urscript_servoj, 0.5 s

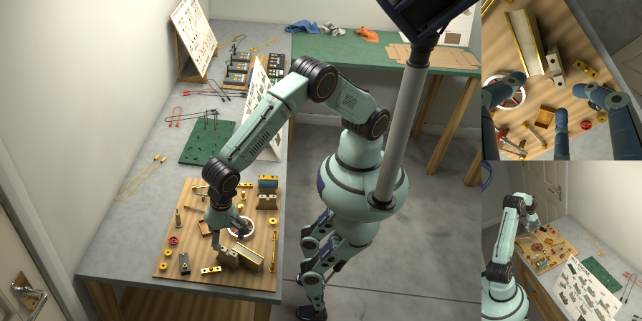R joints -45 42 80 -4 54 26, 415 422 974, 0 0 -100, 93 36 1, 56, tips 0 -58 146, 21 12 147, -21 12 147. Torso joints 314. Base. Camera 298 1094 1853, 8 -76 -65, -99 -12 3
servoj([-0.7906, 0.7416, 1.3924, -0.0756, 0.9455, 0.4612])
rq_move(155)
set_thumb([0.000, -0.058, 0.146])
set_index([0.021, 0.012, 0.147])
set_middle([-0.021, 0.012, 0.147])
set_torso([0.314])
set_base([0.000, 0.000, 0.0000])

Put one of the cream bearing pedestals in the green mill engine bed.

servoj([-0.8007, 0.7345, 1.4242, -0.0787, 0.9176, 1.1133])
rq_move(156)
set_index([0.022, 0.012, 0.147])
set_middle([-0.022, 0.012, 0.147])
